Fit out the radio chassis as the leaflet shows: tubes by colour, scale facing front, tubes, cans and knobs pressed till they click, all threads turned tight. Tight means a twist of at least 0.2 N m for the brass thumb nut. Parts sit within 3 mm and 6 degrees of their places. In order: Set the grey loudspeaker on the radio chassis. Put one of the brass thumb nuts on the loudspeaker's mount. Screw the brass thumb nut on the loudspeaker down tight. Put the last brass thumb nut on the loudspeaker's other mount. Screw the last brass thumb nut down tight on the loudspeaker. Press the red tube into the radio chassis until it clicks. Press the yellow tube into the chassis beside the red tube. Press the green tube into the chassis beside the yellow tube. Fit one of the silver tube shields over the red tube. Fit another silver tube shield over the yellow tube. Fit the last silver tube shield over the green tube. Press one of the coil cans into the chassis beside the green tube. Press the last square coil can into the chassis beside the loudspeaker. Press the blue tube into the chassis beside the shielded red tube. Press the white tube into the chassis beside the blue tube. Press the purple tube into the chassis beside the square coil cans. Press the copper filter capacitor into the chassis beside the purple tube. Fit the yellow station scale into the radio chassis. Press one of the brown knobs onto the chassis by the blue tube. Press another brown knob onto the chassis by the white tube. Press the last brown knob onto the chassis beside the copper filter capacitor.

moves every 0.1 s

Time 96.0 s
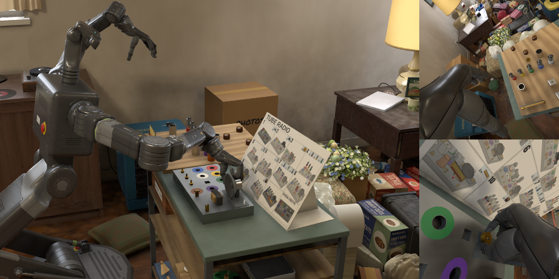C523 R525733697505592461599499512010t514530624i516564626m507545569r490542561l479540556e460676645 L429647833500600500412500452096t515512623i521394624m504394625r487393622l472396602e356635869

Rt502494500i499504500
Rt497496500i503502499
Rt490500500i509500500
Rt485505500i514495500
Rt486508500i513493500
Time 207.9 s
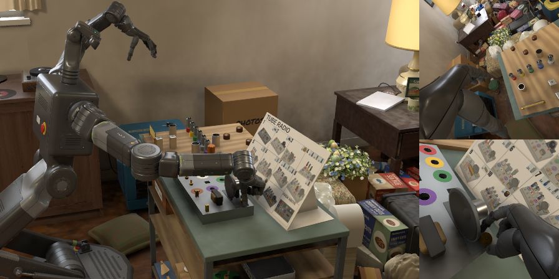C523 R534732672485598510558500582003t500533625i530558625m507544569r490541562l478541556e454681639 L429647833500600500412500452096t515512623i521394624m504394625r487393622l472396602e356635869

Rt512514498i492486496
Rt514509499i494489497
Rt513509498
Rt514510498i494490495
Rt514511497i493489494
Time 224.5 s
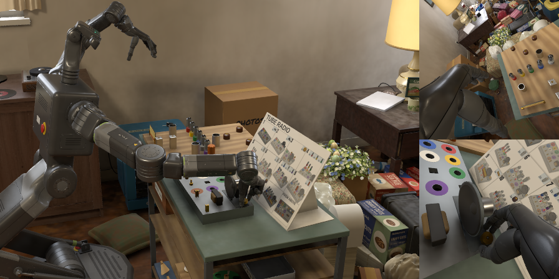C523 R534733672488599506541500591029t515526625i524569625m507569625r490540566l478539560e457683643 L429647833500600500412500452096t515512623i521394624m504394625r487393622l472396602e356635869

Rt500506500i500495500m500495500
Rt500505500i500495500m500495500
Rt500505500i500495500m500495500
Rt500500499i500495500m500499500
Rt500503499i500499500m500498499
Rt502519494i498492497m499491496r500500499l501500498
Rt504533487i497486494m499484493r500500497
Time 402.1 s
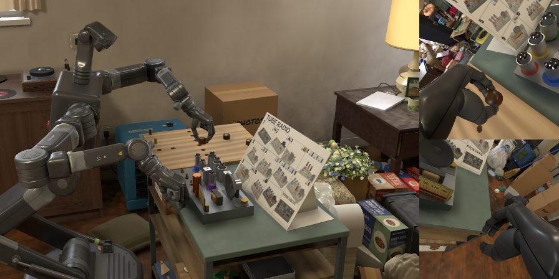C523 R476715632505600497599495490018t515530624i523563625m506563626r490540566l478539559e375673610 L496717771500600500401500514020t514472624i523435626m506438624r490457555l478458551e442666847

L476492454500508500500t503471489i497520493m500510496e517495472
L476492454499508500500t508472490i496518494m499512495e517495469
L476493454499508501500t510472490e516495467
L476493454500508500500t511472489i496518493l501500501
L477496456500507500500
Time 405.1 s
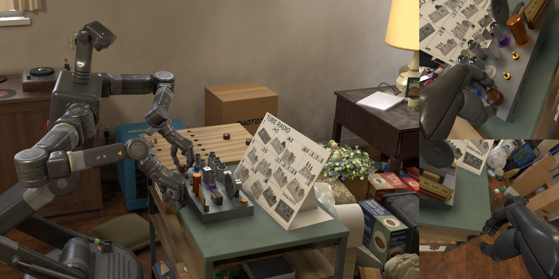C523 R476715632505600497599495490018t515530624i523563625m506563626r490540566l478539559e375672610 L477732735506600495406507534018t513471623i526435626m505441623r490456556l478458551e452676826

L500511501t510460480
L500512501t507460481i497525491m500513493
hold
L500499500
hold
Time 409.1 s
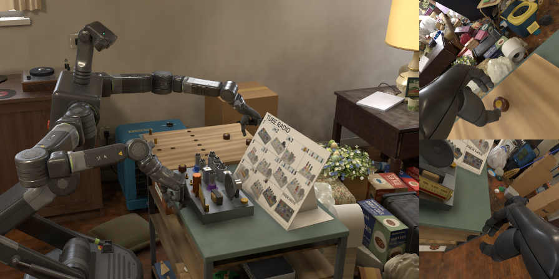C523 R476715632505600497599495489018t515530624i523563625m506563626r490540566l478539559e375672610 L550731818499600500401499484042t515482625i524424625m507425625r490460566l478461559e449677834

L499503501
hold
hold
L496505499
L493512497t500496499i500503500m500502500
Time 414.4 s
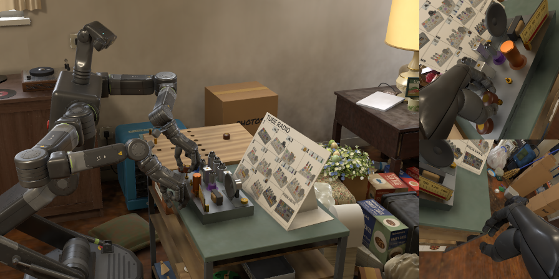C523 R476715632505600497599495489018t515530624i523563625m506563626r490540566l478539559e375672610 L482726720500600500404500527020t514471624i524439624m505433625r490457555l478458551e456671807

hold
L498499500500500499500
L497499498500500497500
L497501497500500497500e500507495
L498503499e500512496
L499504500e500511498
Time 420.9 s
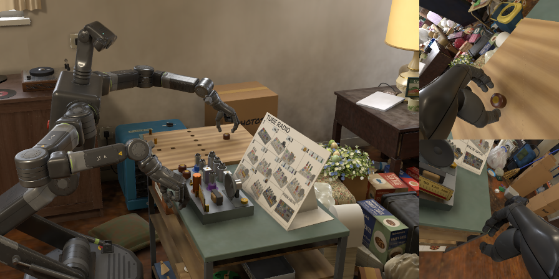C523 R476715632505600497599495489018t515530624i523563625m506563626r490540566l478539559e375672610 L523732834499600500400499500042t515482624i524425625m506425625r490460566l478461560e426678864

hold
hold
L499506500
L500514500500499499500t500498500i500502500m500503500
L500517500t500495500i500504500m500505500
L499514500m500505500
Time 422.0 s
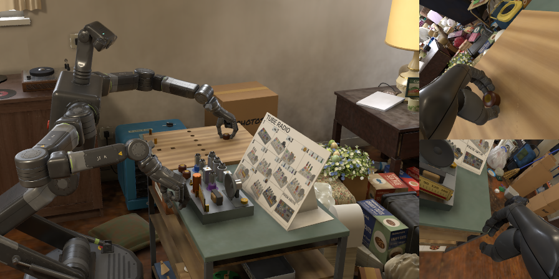C523 R476715632505600497599495490018t515530624i523563625m506563626r490540566l478539559e375672610 L523739834500600501400500499028t515476624i523432625m506434626r490460566l478461560e426682864

Lt500501500i500503500m500500499
Li500503501
Li500503500
Li500505500m500500501
Li500506500
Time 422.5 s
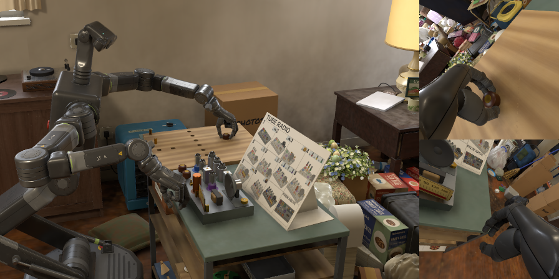C523 R476715632505600497599495490018t515530624i523563625m506563626r490540566l478539559e375672610 L523739834500600501400500499027t515477624i524436625m506433625r490460566l478461560e426682864

Lt501493499i500502499m500502499
Lt501483496i499505498m500507497r500500498l501499498
Lt502480495i499506497m499508497r500500497
Lt502481495i498509497m499508497l501499497
Lt502479493i498511496m499510496r500500497
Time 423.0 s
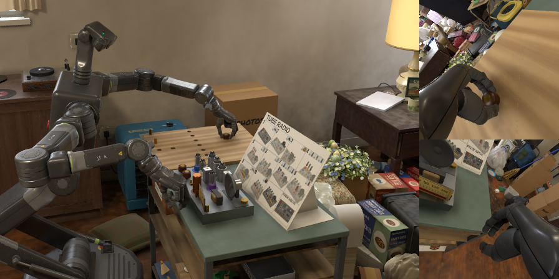C523 R476715632505600497599495490018t515530624i523563625m506563626r490540566l478539559e375672610 L523739834500600501400500499022t515473624i524438625m506434625r490459563l479460557e426682864

L499497500t502475492i498513496m500512495r500500497l500500498
L499488499l500500498
L497479496i498514495m500514494r500500497l500500498
L492474484500501499500t502475491l500499498
L485474470500502500500
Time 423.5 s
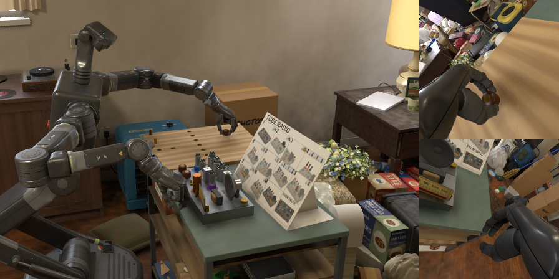C523 R476715632505600497599495490018t515530624i523563625m506563626r490540566l478539559e375672610 L521732830500600501400500499021t515473624i524439625m506435625r490460559l478460554e425679864

L481479459500502500500m500513495r500499497l500499498e502490499
L479486454500502500500t503471489i497515495m500515494l500499498e506492496
L479489452500503501500t504467487i497517494m499517493e508495494
L479490451500503501500t504464484i496519492m499519491r500499499e511497491
L481489451499503500500m499519492l500500499e514496488
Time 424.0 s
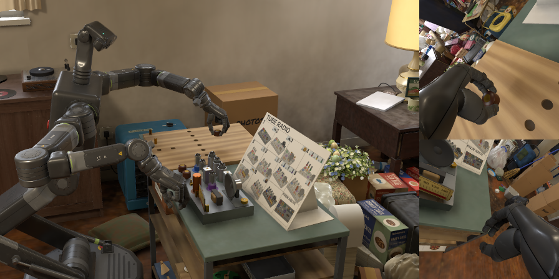C523 R476715632505600497599495489018t515530624i523563625m506563626r490540566l478539559e375672610 L511724806500600501400500504020t515472624i524439625m506435625r490458556l478458551e429676862

L481489451r500498499
L482490451500502500500
L482489450500503500500
L483489450500503501500
L484489450500502501500e523493471
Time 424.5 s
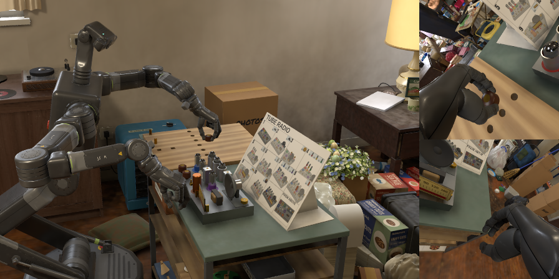C523 R476715632505600497599495489018t515530624i523563625m506563626r490540566l478539559e375672610 L501719779500600500400500508020t515472624i523438625m505435625r490457556l478458551e439675851

L485489450500502500500t503468487i498518493m500517493e522491469
L485489450500503500500t503471489i498516494m500515493e522493465
L486489450500503500500t502475491i498514495m500513494e521494462
L487489449499502500500e519494459
L488489449499502500500e517493456
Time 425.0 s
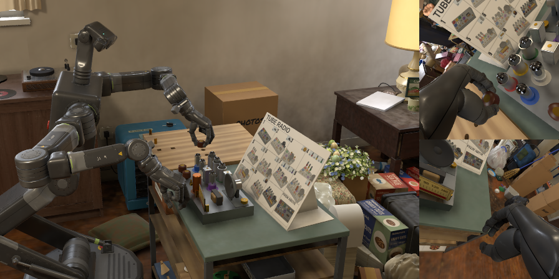C523 R476715632505600497599495489018t515530624i523563625m506563626r490540566l478539559e375672610 L494714751500600500401500513021t515472624i523439625m505435625r490457556l478458551e451671832

L488489450500503500500e515493454
L489489448500503500500e512493453
L490489449500502500500e509492451
L490489449500502499500e505485453
L490492449499503499500e502481452
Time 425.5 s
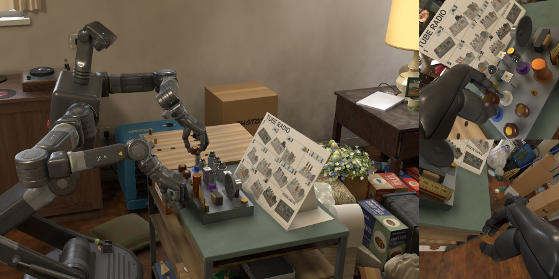C523 R476715632505600497599495489018t515530624i523563625m506563626r490540566l478539559e375672610 L489709723500600501401500517021t515472624i523439625m505435625r490457556l478458551e456666806

L492500454t502473490i498514494m500514494e500489456
L494514463500502500500
L497529479t502474491i498514495m500513495
L498540493t502475491i498513495e500529491
L499537501t502471489i497515494m500515493e500527499
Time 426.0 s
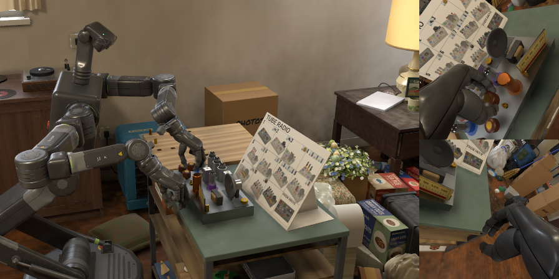C523 R476715632505600497599495490018t515530624i523563625m506563626r490540566l478539559e375673610 L487719706500600501402500520021t515472624i524439625m505435625r490457556l478458551e456669791

L499526502t502475491i498513495m500513494
L499512502t502473490i498514495m500514494
Lt502475491i498513495
hold
hold
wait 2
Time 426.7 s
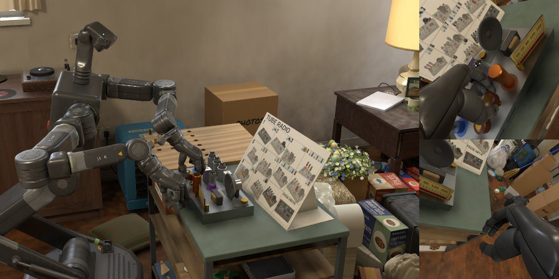C523 R476715632505600497599495489018t515530624i523563625m506563626r490540566l478539559e375673610 L486727707500600501402500520021t514472624i524439625m506435625r490457556l478458551e456674792

L499499501500500499500
L499500502500500497500e499507499
L499502502e499512499
L498504501e499512498
L499504501e499508497
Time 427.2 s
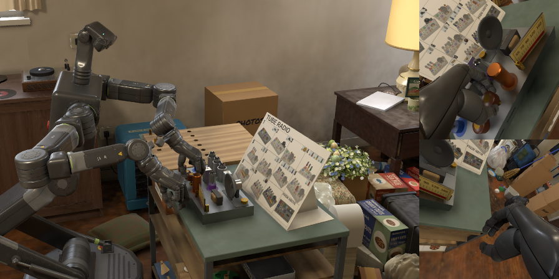C523 R476715632505600497599495490018t515530624i523563625m506563626r490540566l478539559e375673610 L486728707503600501402502520021t514472624i524439625m506435625r490457556l478458551e456678792

L499504500
L499504501
L499505501
L500505501
L500504500
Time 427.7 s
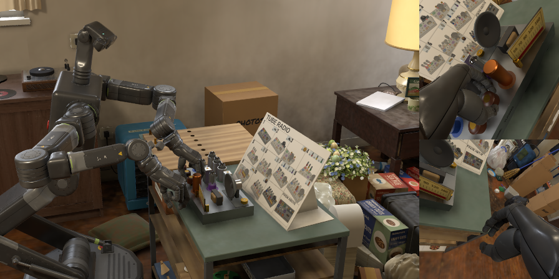C523 R476715632505600497599495489018t515530624i523563625m506563626r490540566l478539559e375672610 L486731707503600501402502520021t514473624i524439625m506435625r490457556l478458551e456680792

L499504501
L499505501t503472490i497514495
L499507501t504469488i497516494m500516493
L500509501t505466486i497517493m500517492e498511498
L500511501t505464485i497518493m500518492e497516498
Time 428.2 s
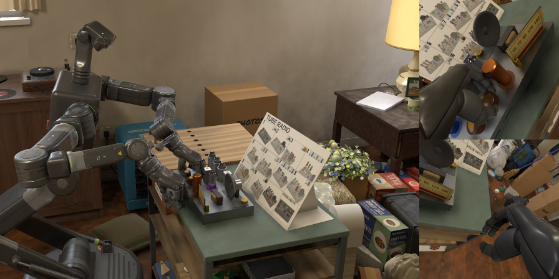C523 R476715632505600497599494490018t515530624i523563625m506563626r490540566l478539559e375672610 L486732707503600500402503520020t514473624i523440624m506436624r490457556l478458551e455682792

L500512501e497516498
Lt505463484i498517493m499517493
L501500501500500500500
L500499501
L500501501500500500500
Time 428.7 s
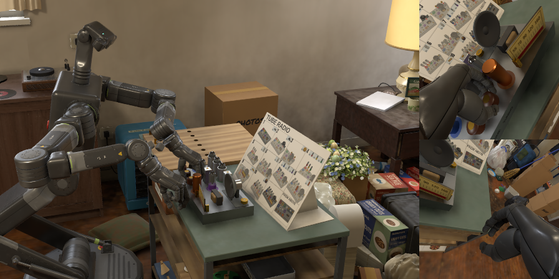C523 R476715632505600497599495490018t515530624i523563625m506563626r490540566l478539559e375672610 L486732707503600500402503520020t514473624i524441624m507436624r490457556l478458551e455684792

hold
hold
hold
L499501501500500501500t504469488i497512495m499514494
L499502501t501488497i499505498m500505498
Lt500501500i501500500m500499500
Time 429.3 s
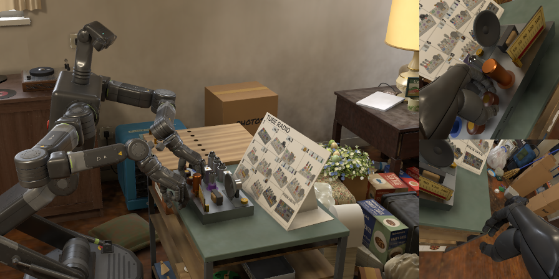C523 R476715632505600497599495489018t515530624i523563625m506563626r490540566l478539559e375672610 L486732707503600500402503519022t514474624i524440624m507435624r490457556l478458551e455684792

L498500501i501500500
L495492502t500501500i500499500m500499500
L492479503t500501500i499499500m500499500e502487501
L487463504t500504500i499497500m500498500e503479501
L483450506t500508500i499490499m500494499r500502504l501502504e504466502
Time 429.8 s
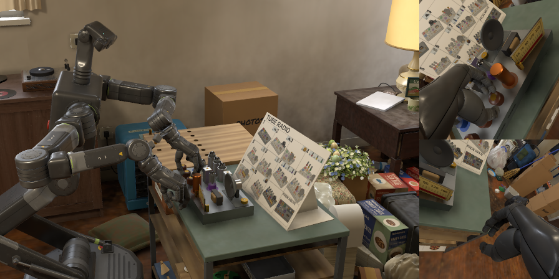C523 R477715632505600497599495490018t515530624i523563625m506563626r490540566l478539559e375672610 L484724708502600500402502520028t514476624i525436625m507431625r490457556l478458551e456680793

L481447507t500512500i499483500m500486500l500501503e503450503
L482446506t501512500i499483500m500486500r500502507l501502506e499438502
L483448505m500492500r500500504l500500503e493434501
L483450505r500500504l500500503e489438502
L486460505l500500502e488451502
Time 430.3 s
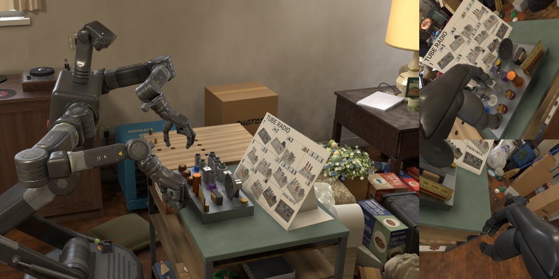C523 R476715632505600497599495490018t515530624i523563625m506563626r490540566l478539559e375672610 L475697710503600500402503519059t515490624i524416625m507416625r490459563l478460557e454649795

L490473504r500500502e490465500
L496485503e493481499
Lr500501501l501500501
L500499501r500501501
hold
hold
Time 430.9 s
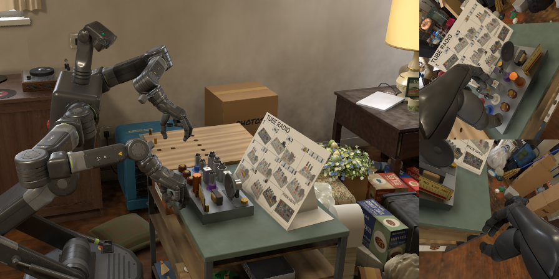C523 R476715632505600497599495490018t515530624i523563625m506563626r490540566l478539559e375672610 L472690711502600501402502520060t515491624i524416625m507416625r490460566l479460559e451640796

hold
R504499509500498500500t500494500i500506500m500506500
R509498518500496501500t500491500i500509500m500509500
R515497529500494501500
R519496537501493501500
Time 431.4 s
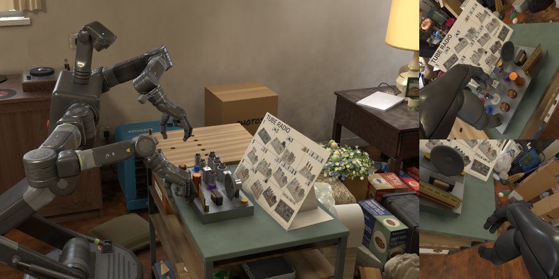C523 R481714641504600498600496496034t515522624i523572625m506571626r490540566l478539559e382671609 L472690711502600501402502520060t515491624i524416625m507416625r490460566l479460559e451640796

R522496543501491502500
R523496544501491502500
R523496544500491501500
R522497544500490501500
R520500541501491501500
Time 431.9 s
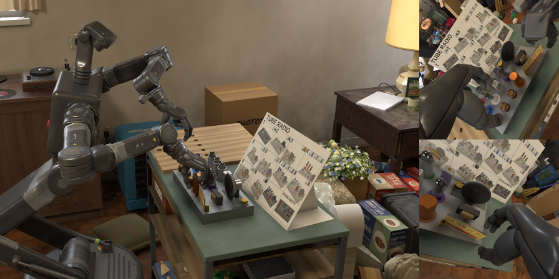C523 R493713662501600499599499512036t515522624i523572625m506572626r490540566l478539559e407669610 L472690711502600501402502520060t515491624i524416625m507416625r490460566l479460559e451640796

R517504535501493501500
R510510521500496501500
R503514509500498500500
R499509502
R498503500
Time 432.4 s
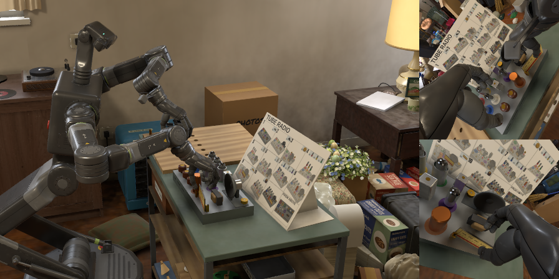C523 R498719672500600500598500519036t515522624i523572625m506572626r490540566l478539559e417670612 L472690711502600501402502520060t515491624i524416625m507416625r490460566l479460559e451640796

hold
hold
R499505501500501500500t500504500i500498500m500497500
R498512501500502500500t500506500i500496500m500494500
R498515501
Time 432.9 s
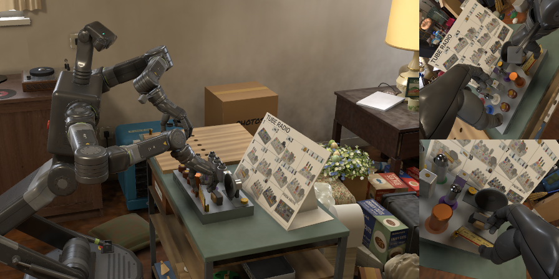C523 R497722672500600500598500518030t515525624i523570625m506569626r490540566l478539559e417670612 L472690711502600501402502520060t515491624i524416625m507416625r490460566l479460559e451640796

R499513501t500505500i500496500m500494500
R499507500t500504500i500496500m500494500
Rt500504500i500496500m500494500
Rt500504500i500496500m500494499
Rt500504500i500496500m500494499
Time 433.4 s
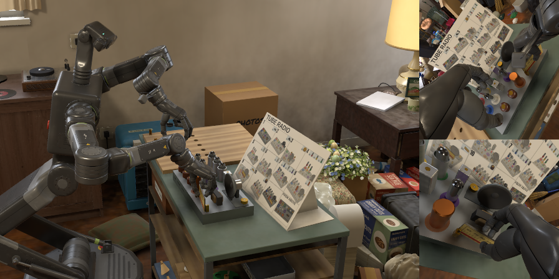C523 R497726672500600500598500517016t515531624i523564625m506560625r490540566l478539559e417671612 L472690711502600501402502520060t515491624i524416625m507416625r490460566l479460559e451640796

R499499501t500504500i500496500m500495500
Rt500504500i500496500m500496500
Rt500504500i500496500m500495500
Rt500505500i500496500m500495500
Rt499501500i500495500m500499500
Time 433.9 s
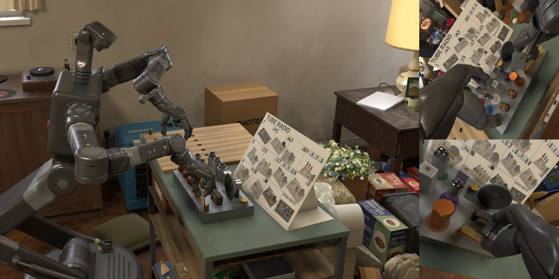C523 R497726672500600500598500517004t515536625i524557625m506553626r490540566l478539559e417671612 L472690711502600501402502520060t515491624i524416625m507416625r490460566l479460559e451640796

Rt500500499i500495500m500501499
Rt500500499i500495500
Rt500503499i500499500m500498499
Rt500510498i499498499m500495499r500500499l501500499
Rt501516495i499496497m499493497r500500497l501500497
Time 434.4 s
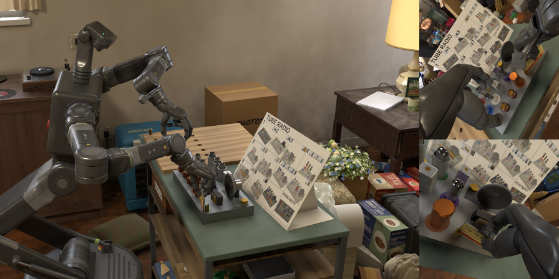C523 R497726672500600500598500517001t515537624i524554626m507553625r490540566l479539559e417671612 L472690711502600501402502520060t515491624i524416625m507416625r490460566l479460559e451640796

Rt502518494i498493497m499491496
R499497501i498492497r500500497l501500497
R499491501r500500497l501501498
R499484501m499491495l501501498
R499481501t501516494r500500497l500500498
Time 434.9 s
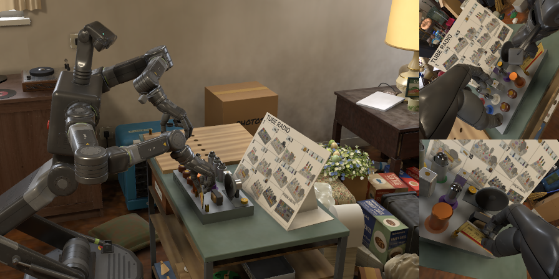C523 R497722672500600500598500517000t515539624i523554625m506552625r490540561l479540554e417670612 L472690711502600501402502520060t515491624i524416625m507416625r490460566l479460559e451640796

R499481501
R499485501500498500500r500501497l500500498
R499491501500497499500
R499495501500496499500
R499497501500495499500r500501498l500501499
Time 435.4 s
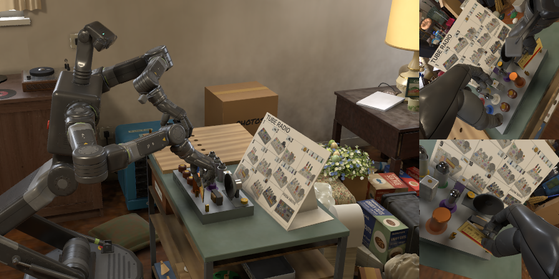C523 R497716672501600500597499522000t515539624i523554625m506552625r490541558l479540552e416670612 L472690711502600501402502520060t515491624i524416625m507416625r490460566l479460559e451640796

R500498501500495499500
R499499501500495499500
R499499501501495499500r499501499l500501499
R499499500501495499500
R499499500500495499500
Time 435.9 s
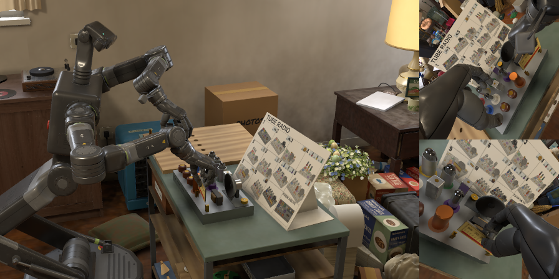C523 R497717672502600501595497530000t515539624i523554625m506552625r490542556l478541551e414670612 L472690711502600501402502520060t515491624i524416625m507416625r490460566l479460559e451640796

R499499501500495499500
R499501501500496499500
R499503501500497499500
hold
R499500501
